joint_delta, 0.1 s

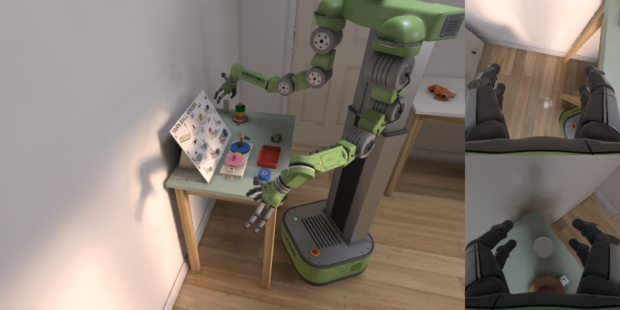R joints 50 3 47 49 13 -78 129, 440 -685 101, 24 -51 -83, -91 -41 -1, 92, tips 19 -53 147, 18 55 147, -18 54 147, -18 -55 147. L joints 22 -22 65 60 51 -90 74, 578 287 124, 56 -21 -80, -34 -94 0, 126, tips 18 74 147, 18 -74 147, -18 -74 147, -18 74 147. Torso joints 739. Base. Camera 811 953 902, -20 -78 -60, -96 27 -3

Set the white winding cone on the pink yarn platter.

R501501483495489527493480t500509500i500489499m500488497r500511499 Lt500500500i500500500m500500500r500500500
